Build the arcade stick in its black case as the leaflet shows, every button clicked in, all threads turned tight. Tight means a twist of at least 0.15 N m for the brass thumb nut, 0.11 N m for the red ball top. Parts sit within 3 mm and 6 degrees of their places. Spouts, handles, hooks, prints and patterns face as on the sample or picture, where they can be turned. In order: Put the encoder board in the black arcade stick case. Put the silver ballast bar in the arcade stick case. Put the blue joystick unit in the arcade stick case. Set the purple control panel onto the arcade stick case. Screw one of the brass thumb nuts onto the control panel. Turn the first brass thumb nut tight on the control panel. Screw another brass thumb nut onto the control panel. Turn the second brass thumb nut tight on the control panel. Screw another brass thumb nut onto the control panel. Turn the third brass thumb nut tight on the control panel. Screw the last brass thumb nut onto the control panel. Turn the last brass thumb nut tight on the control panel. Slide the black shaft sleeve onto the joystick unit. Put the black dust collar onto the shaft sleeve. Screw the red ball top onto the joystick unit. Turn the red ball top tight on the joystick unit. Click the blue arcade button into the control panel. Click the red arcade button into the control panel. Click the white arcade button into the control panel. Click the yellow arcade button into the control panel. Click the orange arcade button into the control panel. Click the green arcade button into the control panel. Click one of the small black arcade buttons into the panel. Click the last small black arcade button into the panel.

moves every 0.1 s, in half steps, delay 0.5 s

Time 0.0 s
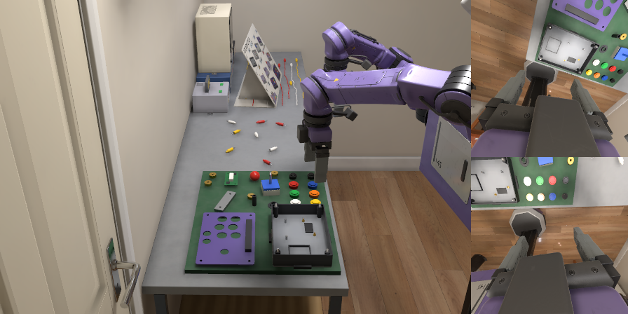C529 R570668622500600500489500599094e627650670 L545672538500600500489500599094e604599482

hold
B502500506
B507500521
R497500497 B514500540
L495502493 B519501553
B520501556
B517501549
B512500534
B505500515
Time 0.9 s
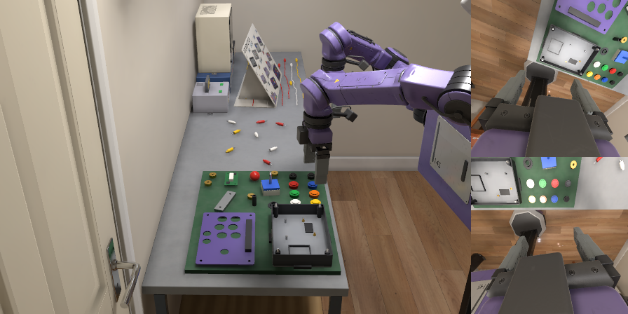C529 R563668617499600499483500599094e617650667 L543672532500600500483500599094e604599478

R509498508 L506496508
hold
hold
hold
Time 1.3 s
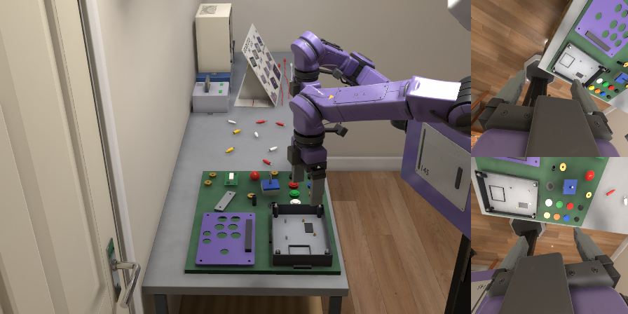C529 R543668599500600500469500595094e591651658 L536673511500600500469500595094e607599469

hold
hold
hold
R492500509500490500460 L508498488
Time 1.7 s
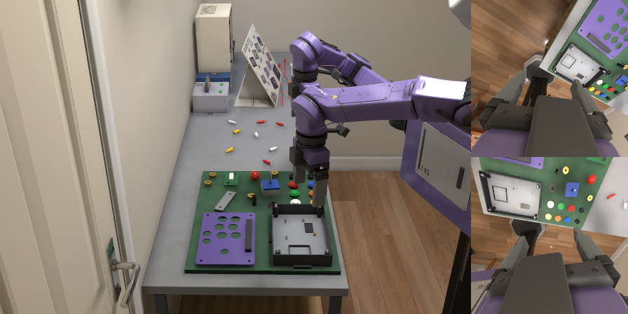C529 R545668600500600500469500595094e591650658 L537672513500600500469500595094e607599469

R480506514500478500460 L511500472
R460524529500466500460 L518500455
R441546541500456500472 L521498444
R424572558500450500500 L528498434
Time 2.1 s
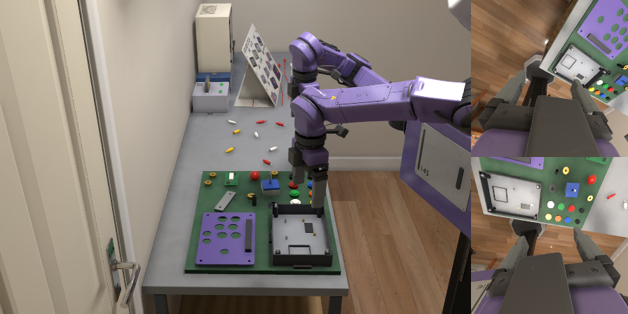C529 R544668599500600500469500595094e591650658 L537672512500600500469500595094e607599469

R413590568500446500500 L532498430
R406602572502444501500 L534498421e540486442
R403608573500444503500 L536498415e542490436
R403610573500446503500 L538498409
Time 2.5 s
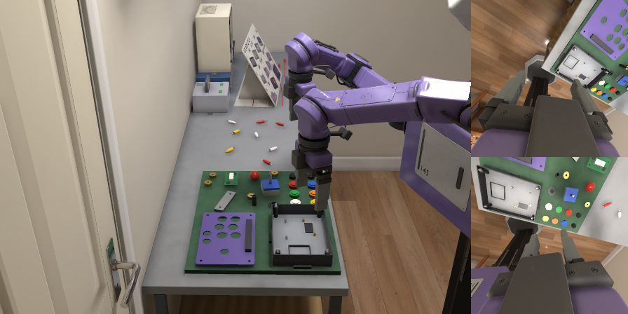C529 R539671603500600500454500589026e592651658 L539672506500600500469500595094e610597465

R405612571500446503500 L540498405
R406614572500446503500 L540498405
R408616571502446504500 L541498403
R408616571502448504500 L541498403e556504438
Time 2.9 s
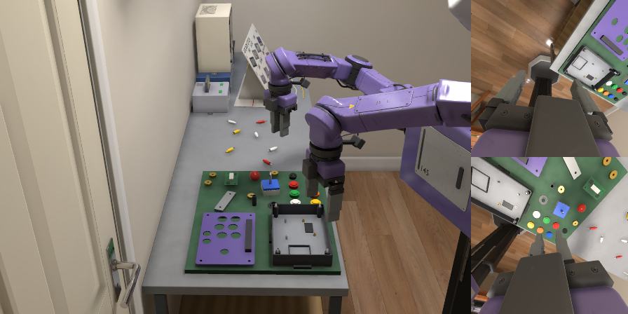C529 R525686614501600499430501572026e592652658 L544672494500600500469500595094e616595456

R410618568502448504500 L541498403e556508438
R416616565502448501500 L540498405e554512441
R425610557502450501500 L538498406
R441594544500456503500 L537498413
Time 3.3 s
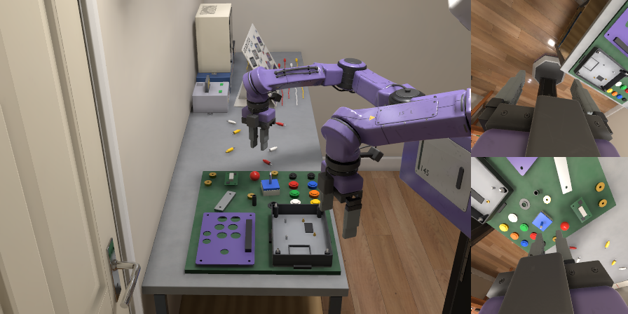C529 R508707626501600499410501544026e587654656 L552672477500600500469500595094e625594446

R457574532502464504500 L536498418
R476550516 L533498425e545518460
R488530508500488503500 L530498431e539526454
L525498440e532534451
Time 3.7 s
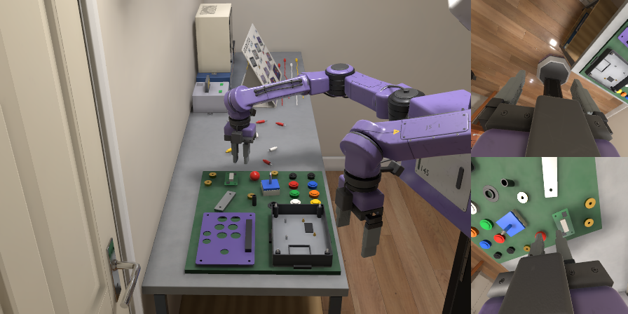C529 R496723635501600499402502521026e577658651 L557671464500600500469499595094e634595436

R498506499 L520498452e525536453
L513500466e516528466
hold
hold
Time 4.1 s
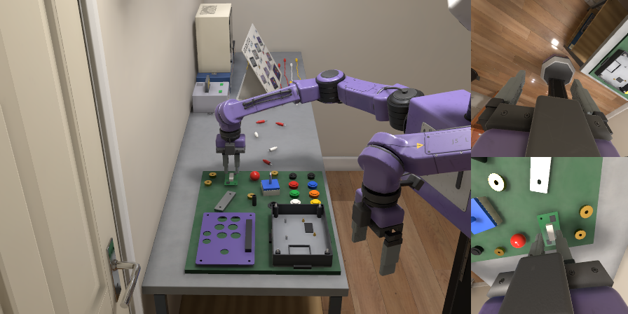C529 R490733640500600500400500505026e572661648 L563671451500600500469500595094e642598429

hold
hold
hold
R500508500
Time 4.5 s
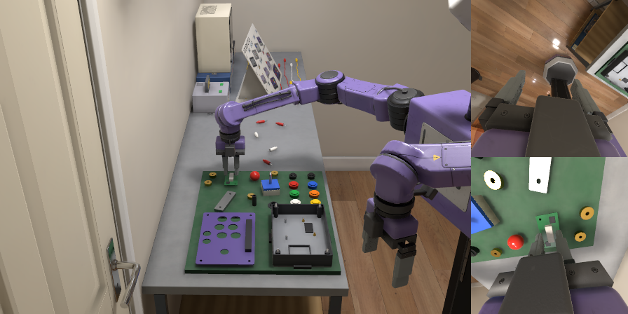C529 R490734639500600500400500505026e572661648 L565671445500600500469500595094e645603422

R499518502
R499524502
R499524502
R499516502
R500510500
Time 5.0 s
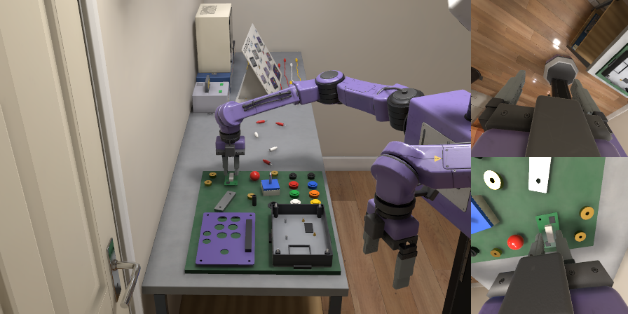C529 R490734640500600500400500505026e572661648 L565671445500600500469500595094e645603422

hold
hold
hold
R500500500500500500474
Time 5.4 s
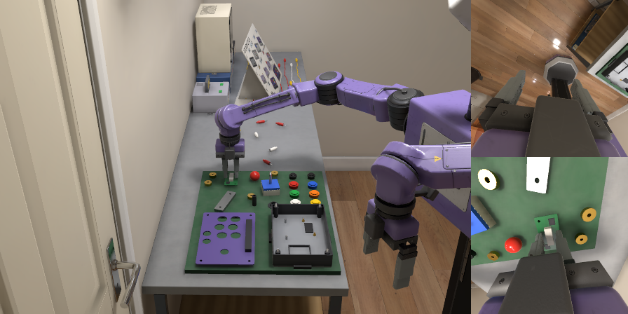C529 R490737640500600500400500505026e571662647 L565671445500600500469500595094e645603422

hold
hold
hold
hold
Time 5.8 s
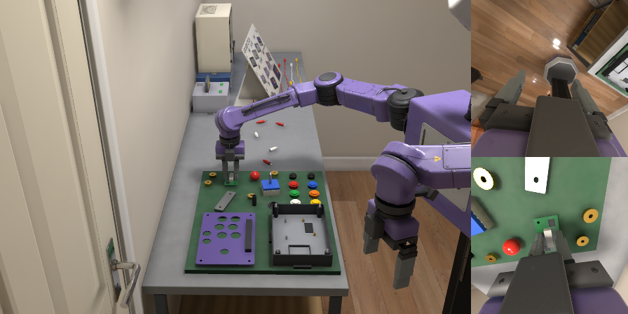C529 R490738640500600500400500505026e571662647 L565671445500600500469500595094e645603422

hold
R501496498
R504484495
R510468488
R531454464
R553446435
R576448405
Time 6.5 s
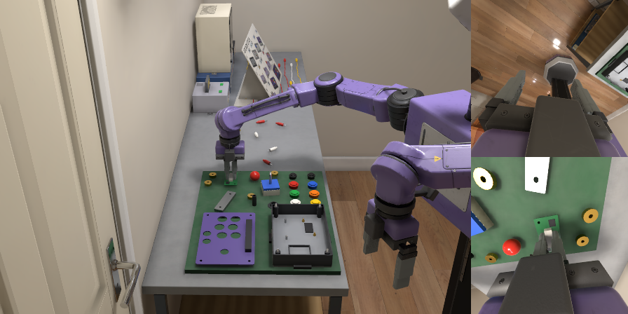C529 R490738640500600500400500505013e571662647 L565671445500600500469500595094e645603422

R592454387
R601464376
R605470371
R608478368
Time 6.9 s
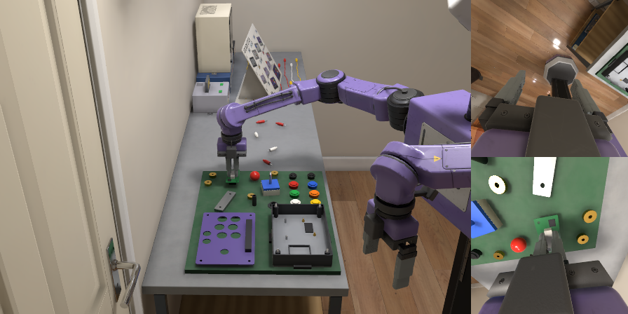C529 R494732635499600500400499505013e575659650 L565671445500600500469500595094e645603422

R611484368
R611492368
R609498367
R609506367
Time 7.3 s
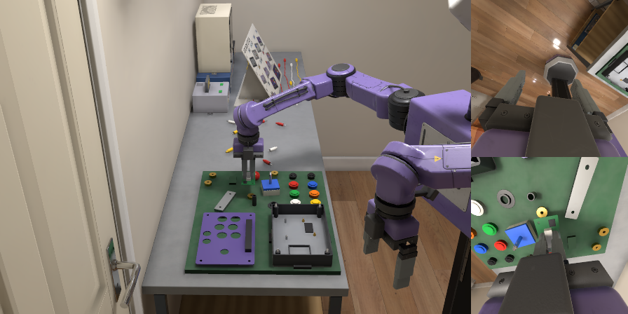C529 R509725616499600500400499505013e582657655 L565671445500600500469500595094e645603422

R608516368e457518476 Le501500498
R601530376
R591544391
R568552418
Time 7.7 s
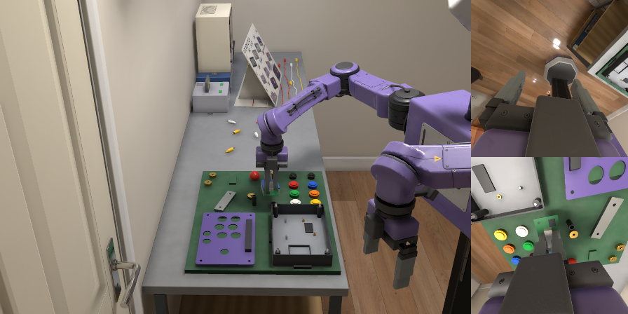C529 R526724595499600500400499505013e584657655 L565671445500600500469500595094e645603422

R544552448
R522540474500500500500
R509528489
R503514497
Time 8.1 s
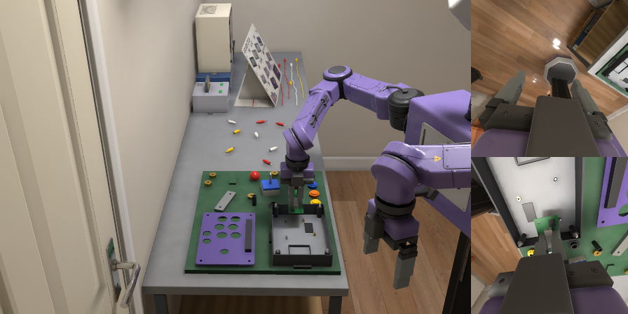C529 R542728575500600500400500505013e576660651 L565671445500600500469500595094e645603422

R501508498
R500504500
hold
hold
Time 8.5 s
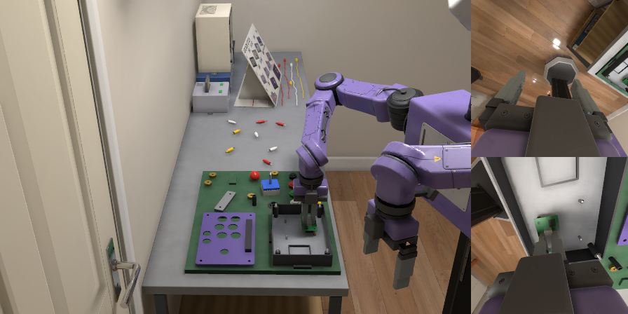C529 R547735569500600500400500505013e571663647 L565671445500600500469500595094e645603422

hold
hold
R502502501
R500506503
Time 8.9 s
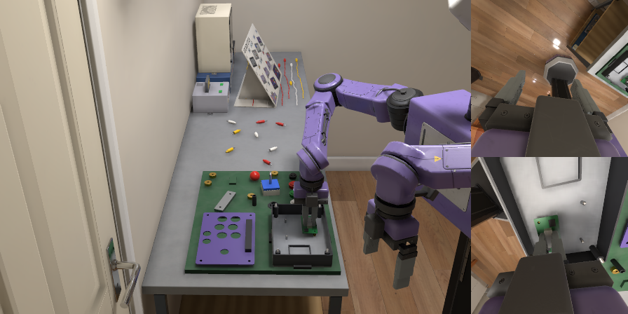C529 R547736569500600500400500505013e571663647 L565671445500600500469500595094e645603422

R502510501
R502512501
R502514501
hold
R500506500
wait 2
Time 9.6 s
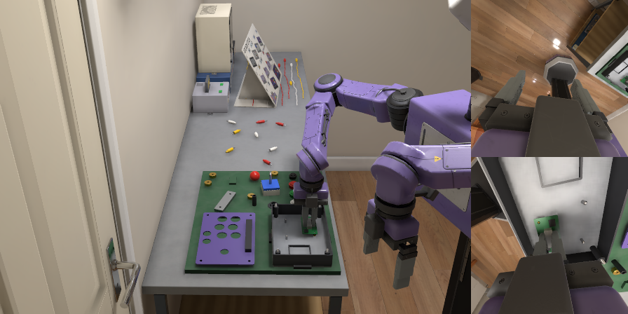C529 R548737569500600500400500505013e571664647 L565671445500600500469500595094e645603422

R500500500
hold
hold
hold
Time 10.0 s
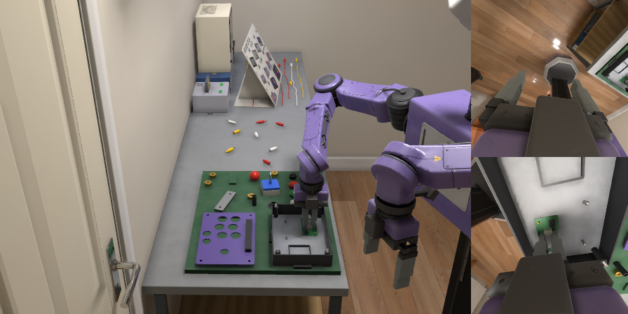C529 R548738569500600500400500505013e571664647 L565671445500600500469500595094e645603422

hold
R500500500500500500529
hold
R500502500
hold
R500492500
R500476500
R486456507500504500500
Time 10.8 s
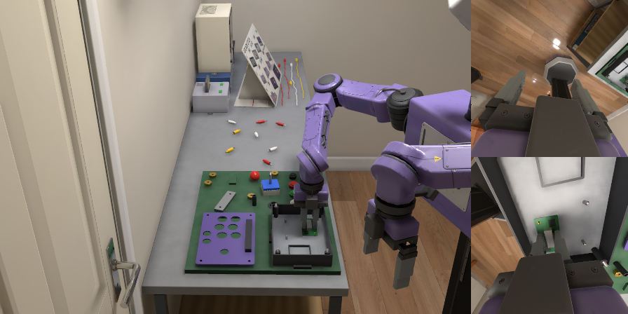C529 R548738569500600500400500505042e571664647 L565671445500600500469500595094e645603422

R465440520500508500500
R434436540500512500500
R402446558500516500500
R381462571500518500500
R368478579500520500500
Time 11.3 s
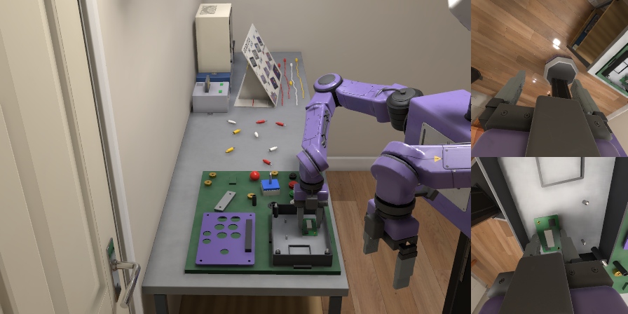C529 R547736569500600500400500505042e572663648 L565671445500600500469500595094e645603422

R364490581500520500500
R363500583500520500500
R362510584502520501500e470510477
R363520583502520501500e462514470
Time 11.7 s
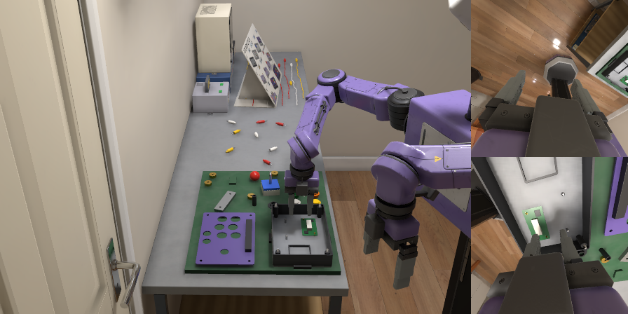C529 R534726577500600500401500513042e574659650 L565671445500600500469500595094e645603422

R367528581502520501500e456518462
R374534576500520503500e453522457
R394542565500516503500
R423546547500514503500
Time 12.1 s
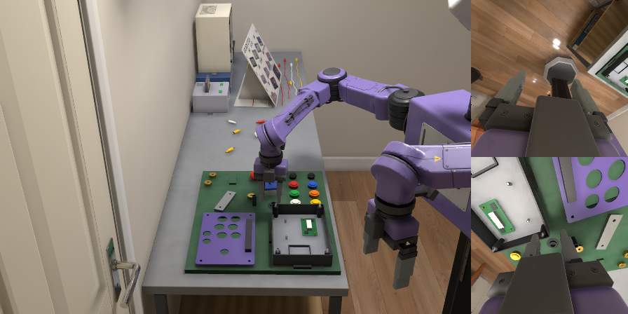C529 R512725590501600500403501524042e571659648 L565671445500600500469500595094e645603422

R451542529502510501500
R474530515
R489520506
hold
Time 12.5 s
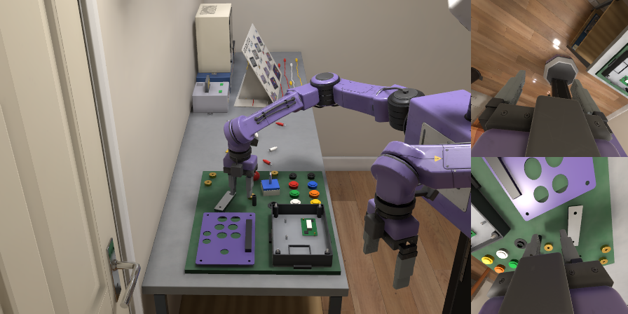C529 R493729601501600500406501533042e564662641 L565671445500600500469500595094e645603422

hold
hold
hold
R501508498
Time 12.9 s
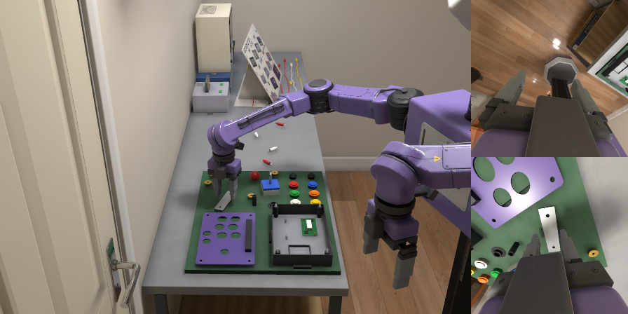C529 R485735606501600500408501538042e561664638 L565671445500600500469500595094e645603422

R501518498
R501524498
R500522500
R500514500
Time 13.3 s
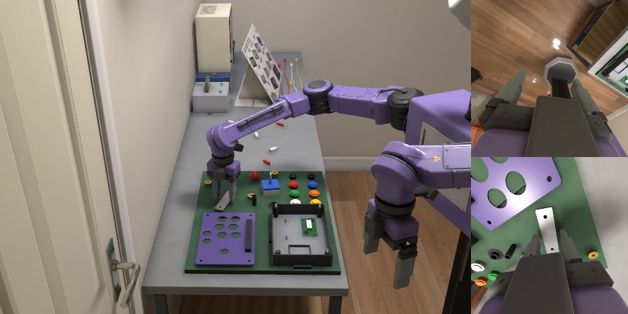C529 R485736606500600500408500538042e561665637 L565671445500600500469500595094e645603422

hold
hold
hold
R500500500500500500460
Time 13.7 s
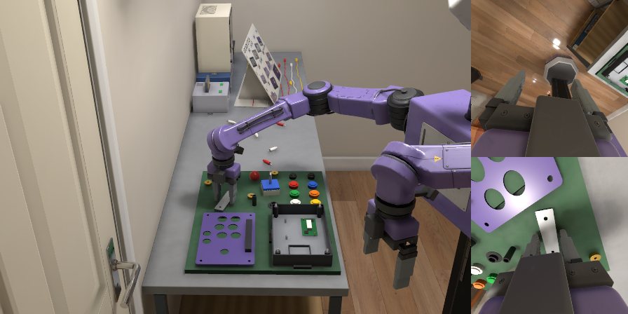C529 R485740606500600500408500538042e561665637 L565671445500600500469500595094e645603422

R500500500500500500460
R500500500500500500471
hold
hold
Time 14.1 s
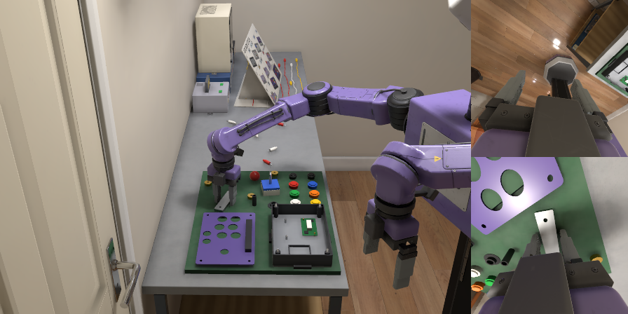C529 R485740606500600500408500538042e561666637 L565671445500600500469500595094e645603422

hold
R500498500
R500486500
R504468495
R523450480499494502500
R545438460499488502500
R576434433500482500500e529478533
R600432412500478500500e532484533
R618440396500476500500
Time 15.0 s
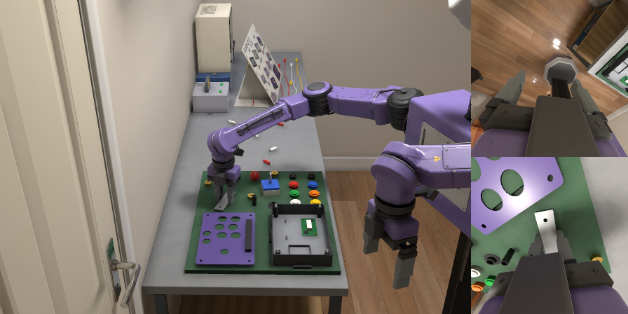C529 R485739606500600500408500539029e561665637 L565671445500600500469500595094e645603422

R628448388500474500500
R633464385501474498500
R633482385500474497500
R624514393500474497500
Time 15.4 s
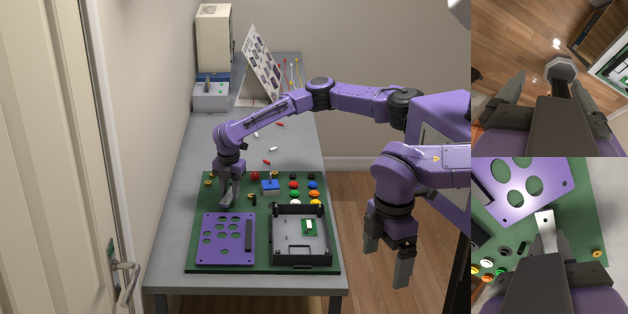C529 R495729597499600500405499531029e565662642 L565671445500600500469500595094e645603422

R608542405498476499500
R579560433498482499500e483528480
R548562459498488499500
R523546483
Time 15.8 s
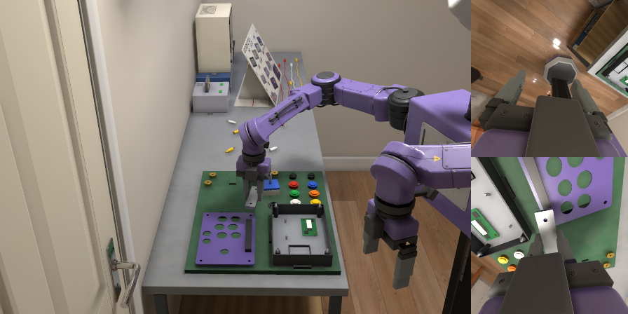C529 R513723582499600500402499519029e568660645 L565671445500600500469500595094e645603422

R509530492
R503514497500498500500
R501506498
hold
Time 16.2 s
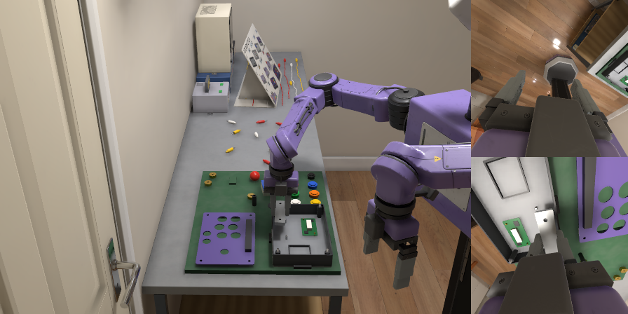C529 R529729568499600500400499507029e565663642 L565671444500600500469500595094e645603422

R500500500
hold
hold
R502500501
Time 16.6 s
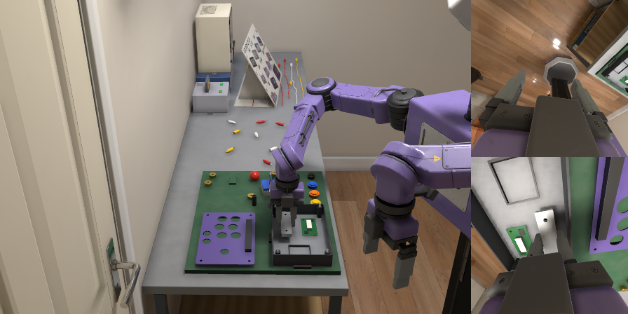C529 R530735566500600500400500505029e565664641 L565671445500600500469500595094e645603422

hold
R503504503
R502506501
R502510501
R500512500
R500514500
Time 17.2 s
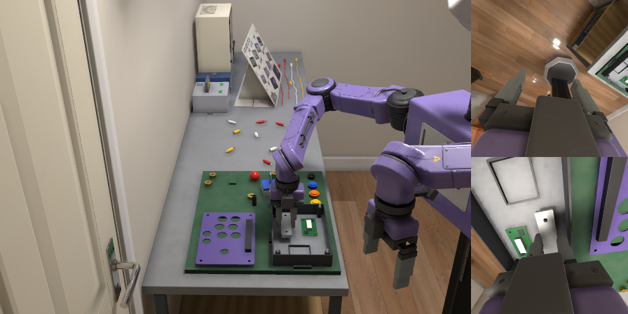C529 R530735566500600500400500505029e565664641 L565671445500600500469500595094e645603422

R500514500
R500514500
R500514500
R501510498
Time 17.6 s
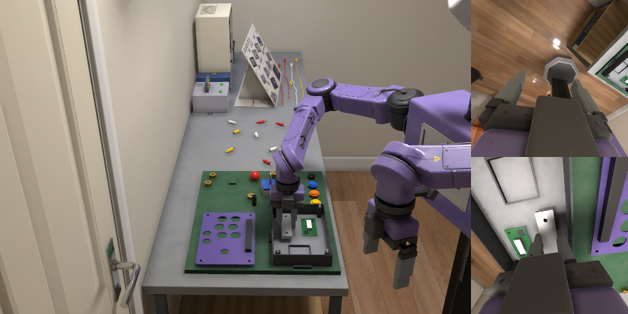C529 R530737567500600500400500505029e565665641 L565671445500600500469500595094e645603422

R501506498
hold
hold
R501504498500500500510
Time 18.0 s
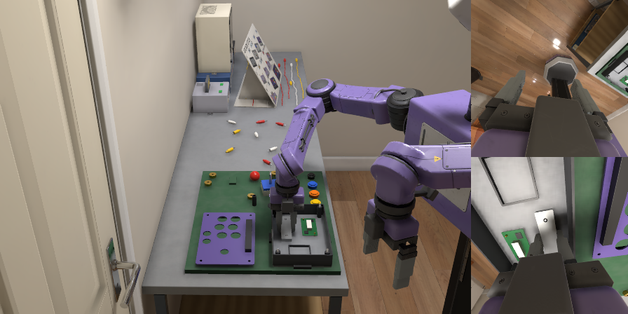C529 R530739567500600500400500505029e564666641 L565671445500600500469500595094e645603422

R500498500500500500507
R502482501
R499458507
R496432536
R490416573
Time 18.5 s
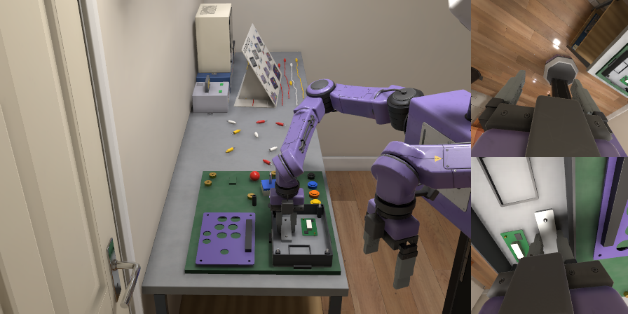C529 R530739567500600500400500505029e564666641 L565671445500600500469500595094e645603422

R484416613
R480424643
R477438662
R476452672
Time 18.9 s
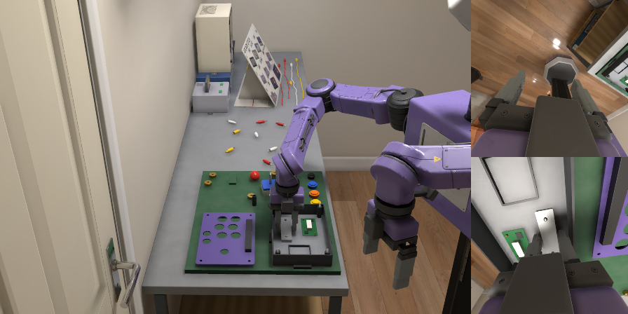C529 R530736567500600500400500505036e566663642 L565671445500600500469500595094e645603422

R476466672
R477480665e585482530
R482496638e562486519
R487510605e541490511
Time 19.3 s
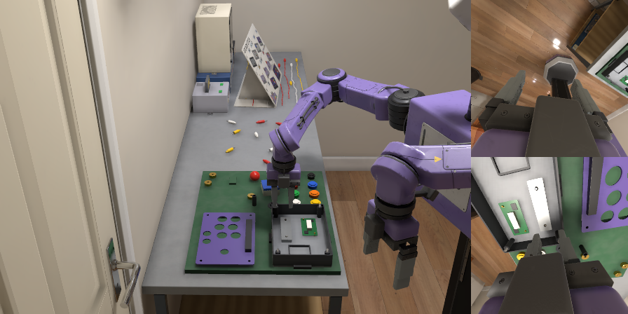C529 R527722588500600500400500505036e580657653 L565671445500600500469500595094e645603422

R492516562e520496504
R495514530e509500502
Re503500500
hold
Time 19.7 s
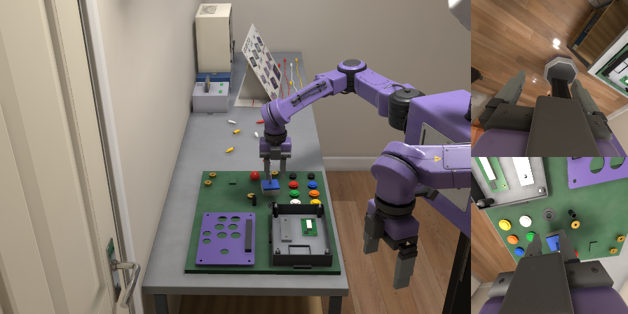C529 R524718612500600499400500505036e594654659 L565671445500600500469500595094e645603422

R500502500
hold
hold
hold
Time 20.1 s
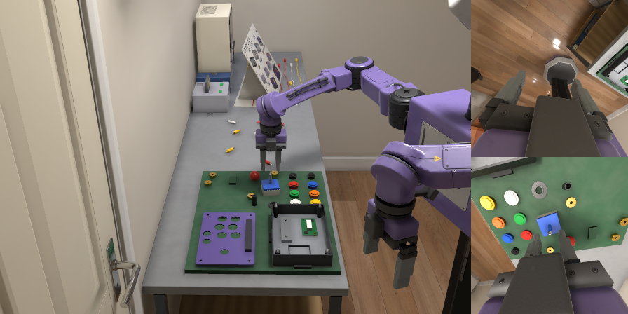C529 R522720622500600500400500505036e596654660 L565671445500600500469500595094e645603422

R500512497500500500486
R500524494
R501538496
R500546497
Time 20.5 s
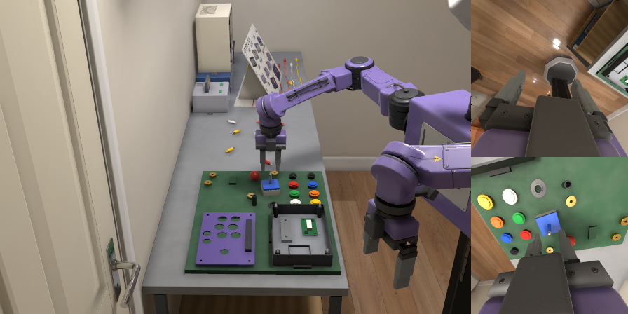C529 R522720622500600500400500505036e596654660 L565671445500600500469500595094e645603422

R501544498
R500536500
R500524500
R500512500
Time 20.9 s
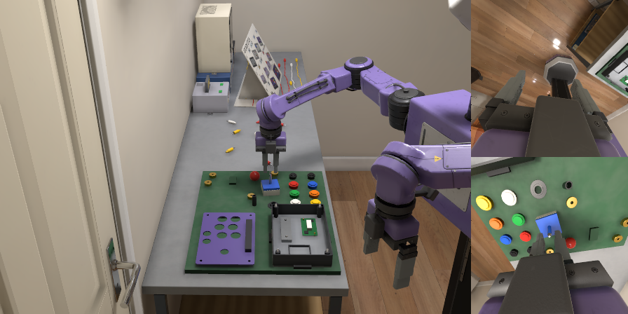C529 R522723622500600500400500505022e596654660 L565671445500600500469500595094e645603422

hold
hold
R500500500500498500500
hold
